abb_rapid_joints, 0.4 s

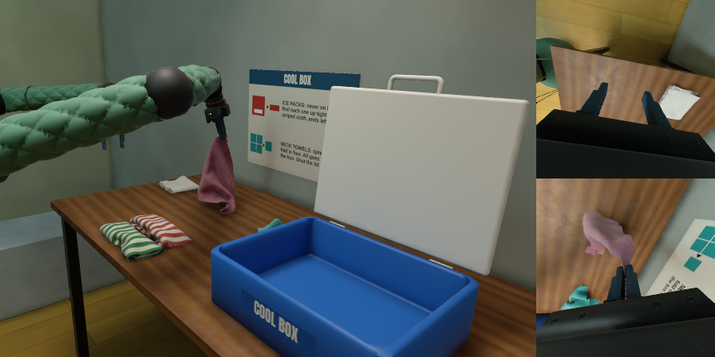R joints 117 40 -109 85 -83 78 -74, 938 -266 274, 30 -3 -95, 86 45 26, 4. L joints 100 45 -89 105 99 -95 -40, 759 189 192, 0 0 -100, 98 -17 0, 61. Torso joints 532. Camera -76 -1317 525, 74 61 -27, 64 -77 3
T_ROB_R: MoveAbsJ [116.6,40.2,-109.3,85.1,-83.4,78.1,-73.6], vmax, fine, tool0;
T_ROB_R: g_MoveTo 4.2;
T_ROB_L: MoveAbsJ [100.1,45.5,-89.4,105.2,98.6,-95.5,-39.8], vmax, fine, tool0;
T_ROB_L: g_MoveTo 60.6;
Set_torso [531.5];

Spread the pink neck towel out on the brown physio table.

T_ROB_R: MoveAbsJ [121.1,40.8,-108.5,90.6,-83.5,80.3,-53.4], vmax, fine, tool0;
T_ROB_R: g_MoveTo 6.1;
